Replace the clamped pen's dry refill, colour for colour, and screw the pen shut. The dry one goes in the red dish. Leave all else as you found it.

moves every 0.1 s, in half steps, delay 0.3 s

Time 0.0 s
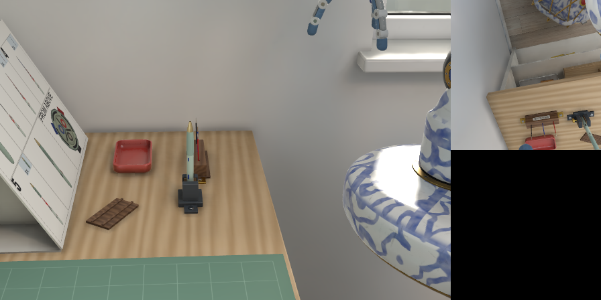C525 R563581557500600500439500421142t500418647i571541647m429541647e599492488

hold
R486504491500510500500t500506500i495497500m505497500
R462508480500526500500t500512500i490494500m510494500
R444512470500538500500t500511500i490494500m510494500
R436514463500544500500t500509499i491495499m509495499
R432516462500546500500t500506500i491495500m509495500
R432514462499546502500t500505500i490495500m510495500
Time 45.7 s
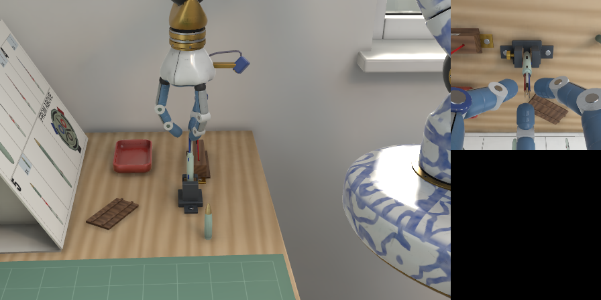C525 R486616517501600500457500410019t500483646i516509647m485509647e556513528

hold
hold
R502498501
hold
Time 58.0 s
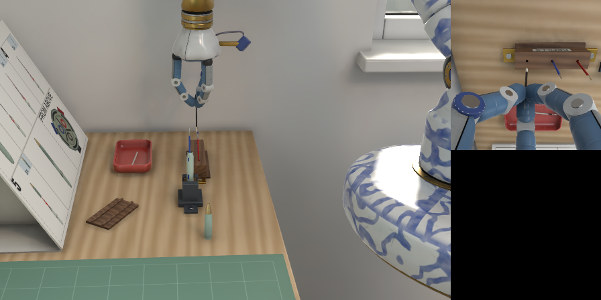C525 R488619562500600500457500410000t500492646i506503646m493504646e562524546

R502442467
R506440441
R507456423
R509476411e513466466
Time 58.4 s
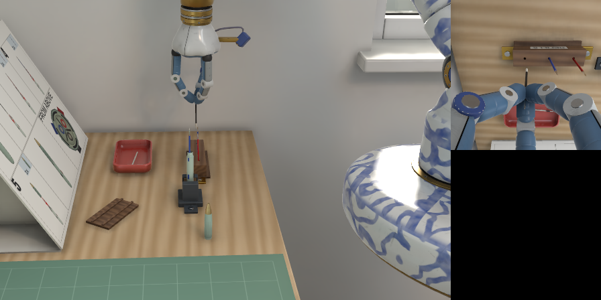C525 R488615560500600500457500410000t500492646i506503646m493504646e562522545

R511492403
R514500400
R512500401
R507500410
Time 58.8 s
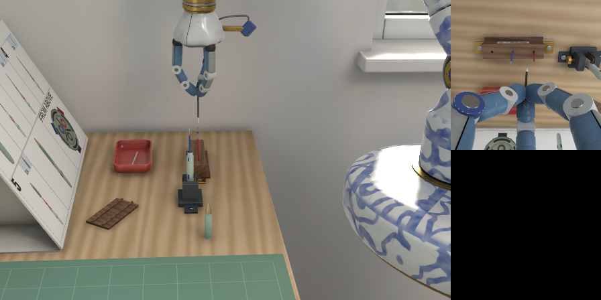C525 R490607543499600501457500410000t500492646i506503646m493504646e565514537

R498500424
R484500449
R475500471i495497497m505496497
R481500488
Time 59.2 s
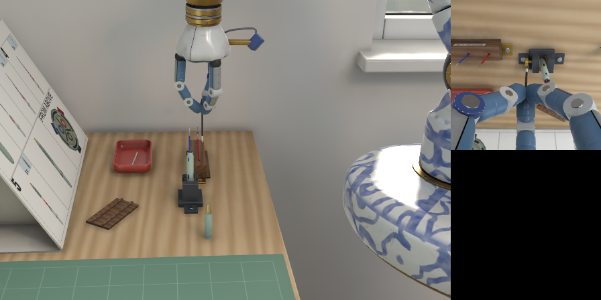C525 R492607523500600501457500410000t500492646i506503646m493504646e565508529

hold
hold
hold
R496500501
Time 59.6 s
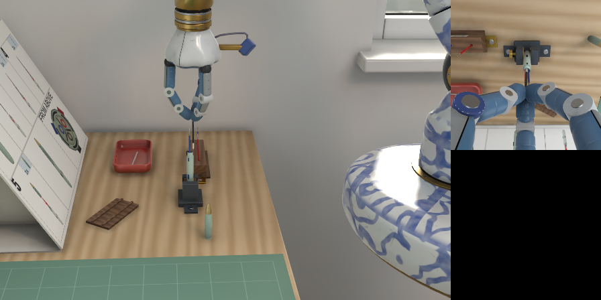C525 R488607517500600500456500410000t500492646i506503646m493503646e561509527

hold
R496500501
R498502499
R500506500
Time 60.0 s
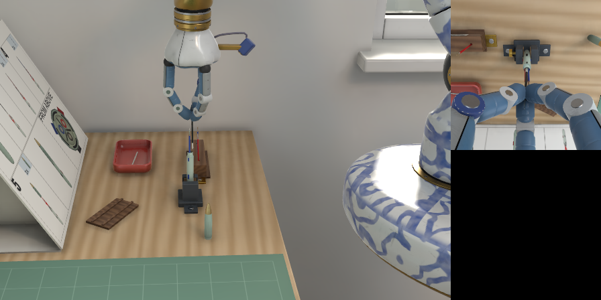C525 R487607517500600500457500410000t500492646i506503646m493503646e561509527

R500506500
R500506500
R500506500
hold
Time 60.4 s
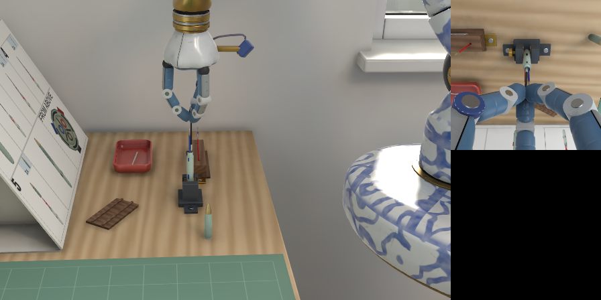C525 R487608517500600500457500410000t500492646i506503646m493503646e561510528

hold
hold
R502504501
R502508501
R503510499
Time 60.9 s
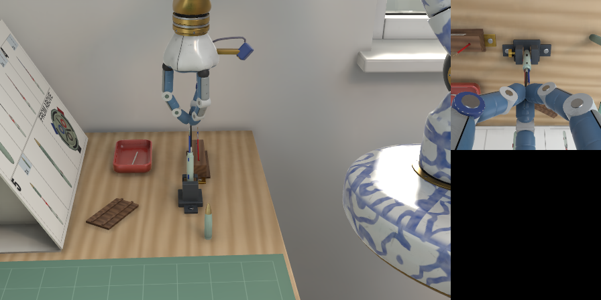C525 R487609517500600500457500410000t500492646i506503646m493503646e560510528

R501510498t500505497i496496497m505497497
hold
hold
hold
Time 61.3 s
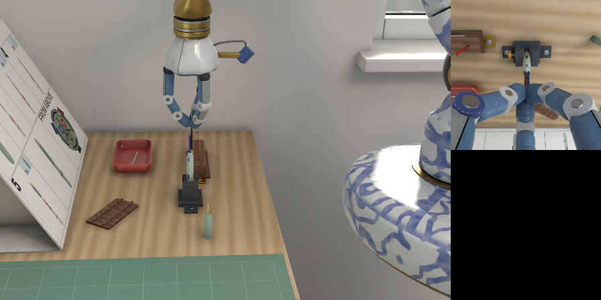C525 R487611517500600500457500410000t500492646i506503646m493503646e560510528

Rt500502499i497499499m502498499
Rt500500501i499500500m500500501
Rt500499500i501501500m499500500
Rt500499500i502501500m499501500
Rt500498499m498501499
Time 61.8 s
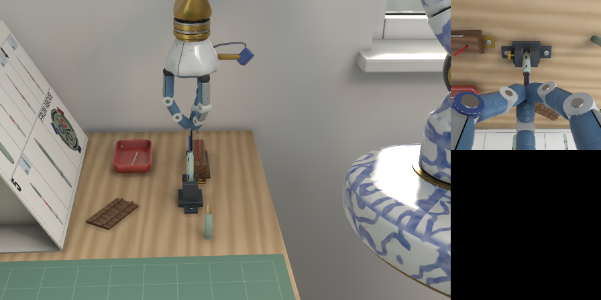C525 R487611517500600500457500410000t500492646i506503646m493503646e559511528

Rt500497500i503501500m497502500
Rt500495500i505503500m496503500
hold
hold
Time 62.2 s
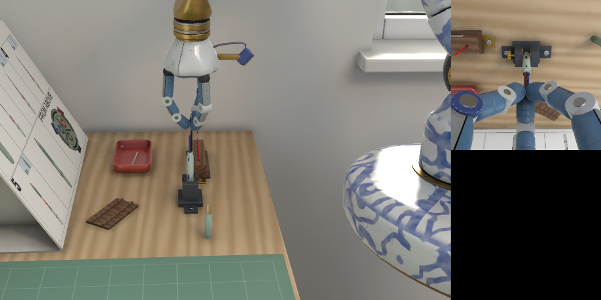C525 R487611517500600500457500410003t500490646i508504647m492504646e559511528

hold
R502496501m499501500
R504490501
R510488501
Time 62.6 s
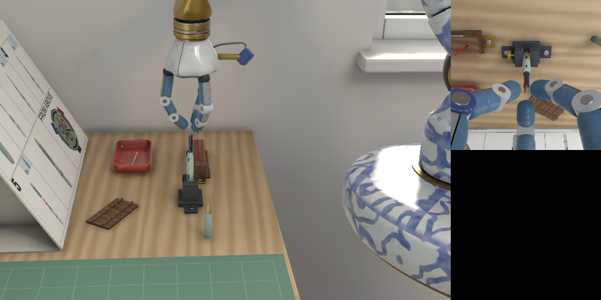C525 R487611517500600500457500410012t500486646i513507647m488507646e559511528

R520494502
R521500500
R511504499
R502506501
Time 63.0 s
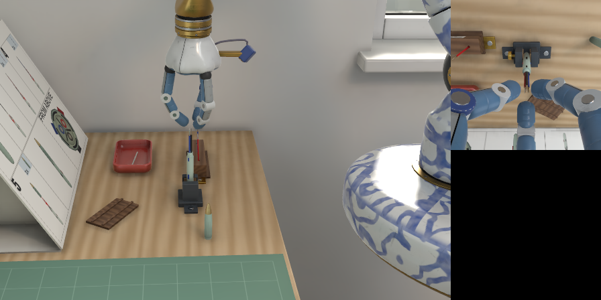C525 R488610517500600500456500410013t500485646i513507647m487508646e561510528

R500506500
R500506500
R500506500
R498508499
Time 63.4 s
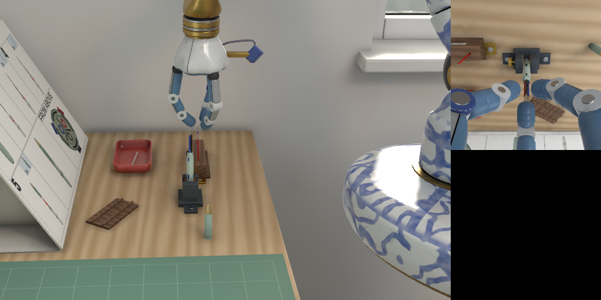C525 R491610517500600500457500410013t500485646i513507647m487508646e563508527

R498508499
R496510501m499500501
R496512501
R497512501m496502503
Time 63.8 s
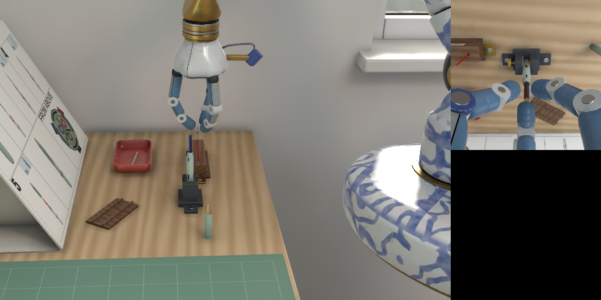C525 R491612517500600500457500410013t500485646i513507647m488507646e562509528

Rm494503504
Rm492504505
Rm490505506
Rm489506506
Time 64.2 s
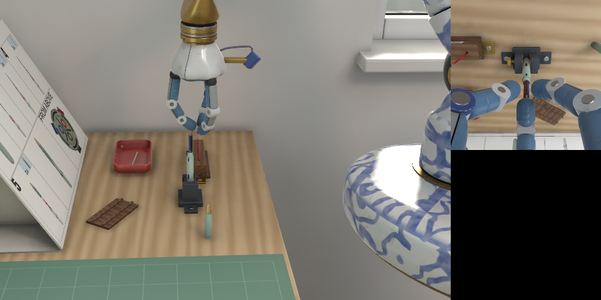C525 R490613517499600500457500410009t500485646i513507647m492504643e561510528

R502500501m488507506
R504486501m488507506
R496482501m489507505
R480488498m492505504
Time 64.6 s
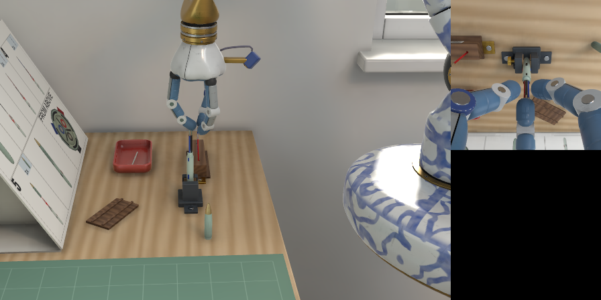C525 R490612517499600500457500410010t500485646i513507647m492504644e561510528

R475496499m503499499
Rm507496497
hold
hold
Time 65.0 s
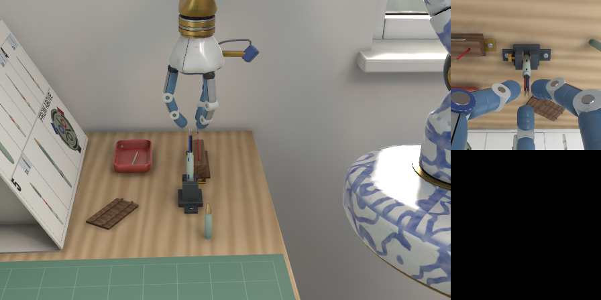C525 R488610517500600500457500410019t500485646i513507647m480512650e561510527

Rm502499499
R504500487500488500500t500495500i504503500m497502499
R510498461500468500500e504498499
R518498436500448500500e503496497
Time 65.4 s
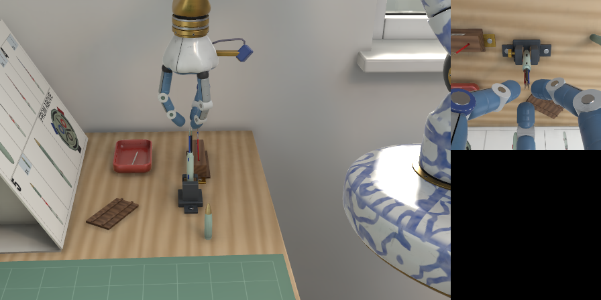C525 R487610517500600500457500410014t500485646i513507647m486508647e560510528

R522500421500436500500e500496492
R524512417500432500500
R524528422500436500500
R521546433500444500500
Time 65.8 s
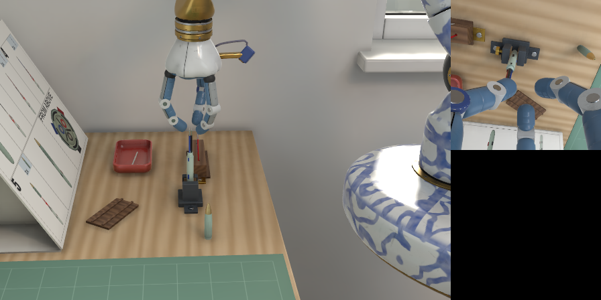C525 R489610509500600500478500403022t500481646i516509647m484510646e560510527

R514560448498456499500
R510560461498468499500
R509550471500476500500
R506532481500484500500
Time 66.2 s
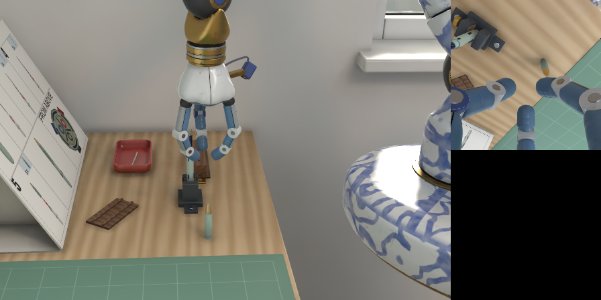C525 R494615493500600501525501403023t500480646i517510647m483510646e557511525

R502514492
hold
hold
hold
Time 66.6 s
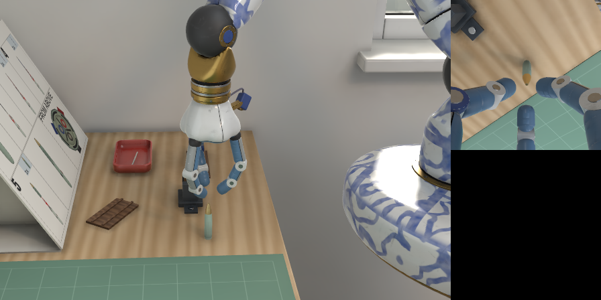C525 R496626486500600500543500410023t500480646i517510647m483510646e550516525

hold
R498520499
R497542497
R496552499
R498550499
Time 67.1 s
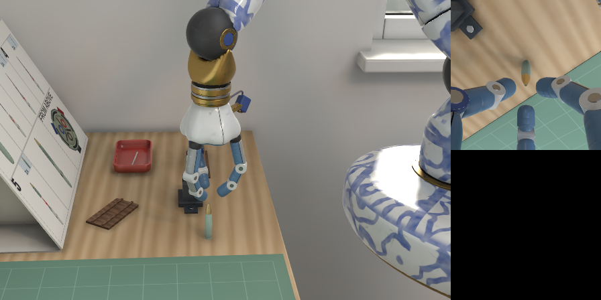C525 R496627486500600500543500410023t500480646i517510647m483510646e550516525

R500544500
R500538500
R500522500
R500506500
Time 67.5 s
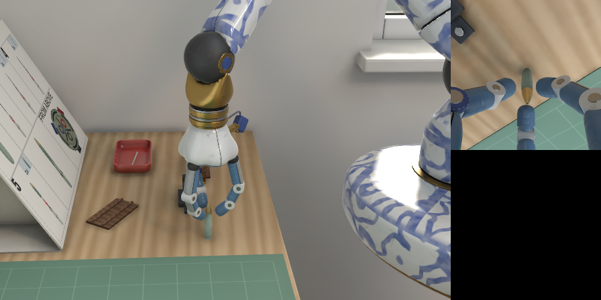C525 R495637486500600500543500410023t500480646i517510647m483510646e544521525

hold
hold
Rt500502500i497498500m502499500
Rt500504500i496497500m504498500
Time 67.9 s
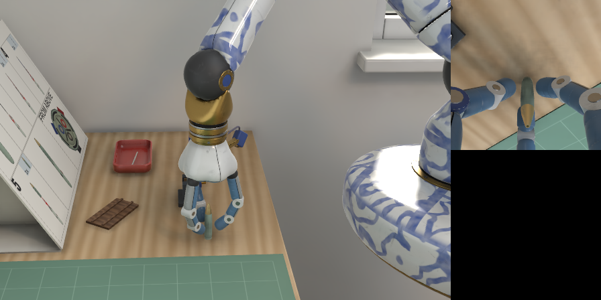C525 R495642486500600500543500410023t500480646i517510647m483510646e541523525

Rt500504500i495497500
Rt500504500i495497500m504498500
Rt500504500i495497500m504498500
Rt500504500i495497499m504497500
Rt500504500i495497499m504497500
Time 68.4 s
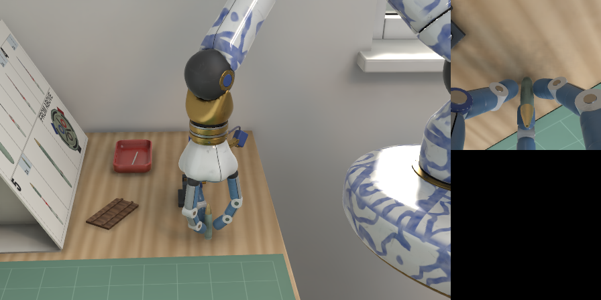C525 R495642486500600500543500410016t500484646i514508647m486509646e541523525

Rt500501499i497498498m502498498
Rt500504497i493496496m506496496
Rt500508495i489494493m510494493
R500496500500498500500
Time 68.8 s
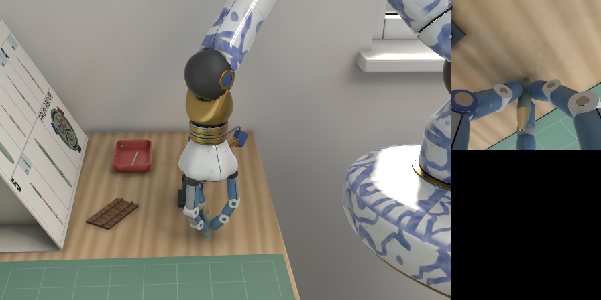C525 R495642486500600500543500410009t500487647i510506647m489507647e541523525

R500470500500492500500e516490509
R502440501500484500500t500506497i491495495m508496496e531476514
R504414501500472500500t500505498i492496496m507497497e544466514
R502400501500460500500t500506497i491495495m508496496e550466514
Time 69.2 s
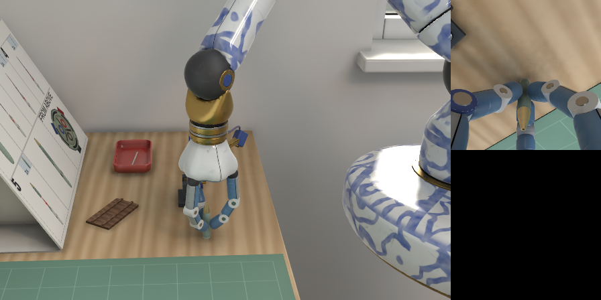C525 R495642486500600500544500410007t500487646i509505646m489506646e541523525

R499396502501454498500t500507497m509495495
R499398510501454498500t500508496i490494494
R494408527501448498500
R488422546501442498500
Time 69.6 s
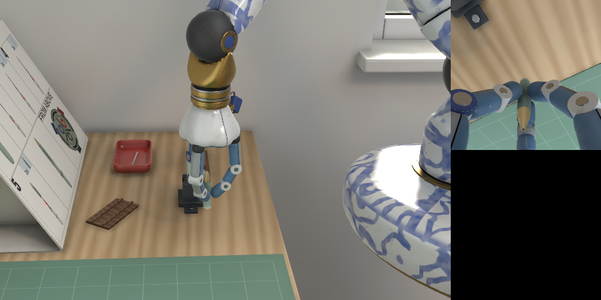C525 R495625486499600500561501420007t500487646i509505646m489506646e550517527

R481448569501442498500
R478470585501446498500
R476488589501450498500
R476498585500456500500
